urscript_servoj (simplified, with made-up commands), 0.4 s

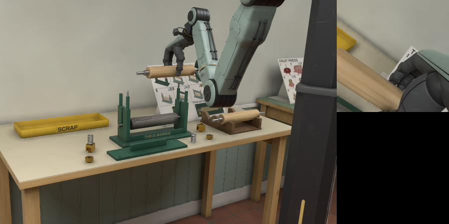R joints 45 25 118 9 -106 -9, 513 -358 281, 0 0 -100, 87 -50 0, 39, tips 20 27 149, 31 85 150, 8 85 150, -13 52 68. Torso joints 661. Base. Camera -210 1130 558, 43 -86 -27, -89 -46 5
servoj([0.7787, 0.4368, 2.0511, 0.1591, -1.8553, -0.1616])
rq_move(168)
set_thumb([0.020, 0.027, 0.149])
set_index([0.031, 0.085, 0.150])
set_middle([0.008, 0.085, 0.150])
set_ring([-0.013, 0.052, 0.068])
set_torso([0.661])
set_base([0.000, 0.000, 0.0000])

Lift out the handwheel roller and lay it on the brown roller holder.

servoj([0.9757, 0.5134, 1.8920, 0.2713, -1.8000, -0.3078])
rq_move(202)
set_thumb([0.023, 0.063, 0.136])
set_index([0.029, 0.065, 0.145])
set_middle([0.007, 0.066, 0.143])
set_base([0.000, 0.000, 0.0006])
